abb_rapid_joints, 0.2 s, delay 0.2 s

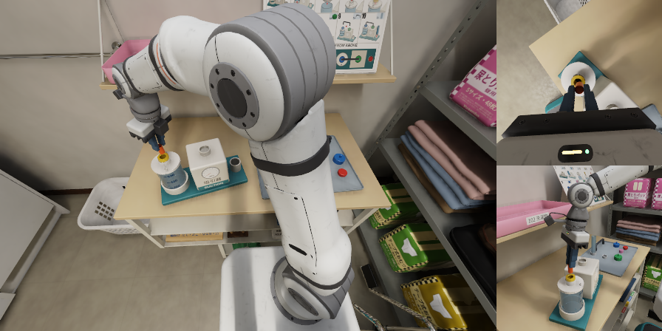R joints -46 19 96 3 55 -19, 439 408 1015, 8 16 -98, 89 -45 0, 17. Torso joints 418. Camera -1 147 1443, 62 -3 -78, -5 -100 0
MoveAbsJ [-46.0,19.0,95.6,3.4,55.5,-18.9], vmax, fine, tool0;
g_MoveTo 16.7;
Set_torso [418.1];

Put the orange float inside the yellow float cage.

MoveAbsJ [-46.3,19.4,95.8,3.8,54.7,-19.3], vmax, fine, tool0;
g_MoveTo 13.7;
